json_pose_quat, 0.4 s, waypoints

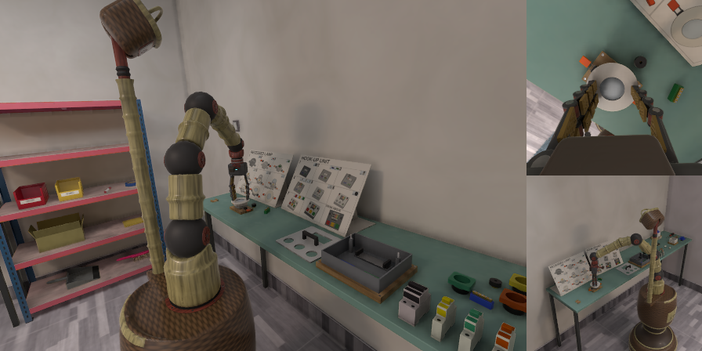R 466 417 78, 0 0 -100, 66 -75 0, 61. Base. Camera -177 -697 484, 57 79 -23, 80 -60 -7
{"arm": {"position": [0.466, 0.417, 0.078], "rotation": [0.000, -0.935, -0.354, -0.001], "gripper": 0.061}, "base": [0.000, 0.000, 0.000]}

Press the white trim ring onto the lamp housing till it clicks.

{"arm": {"position": [0.464, 0.416, 0.060], "rotation": [0.001, -0.935, -0.354, -0.002], "gripper": 0.059}}
